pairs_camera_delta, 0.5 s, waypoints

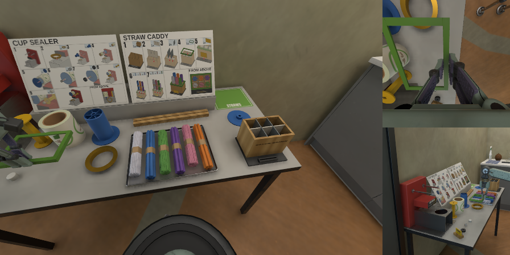R -477 89 431, -2 70 71, 15 71 -69, 11. Base. Camera 550, 0 -70 -72

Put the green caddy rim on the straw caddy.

position x=+195 y=-24 z=+24 rotation rx=-1.1 ry=-0.1 rz=-0.7 grip=-11
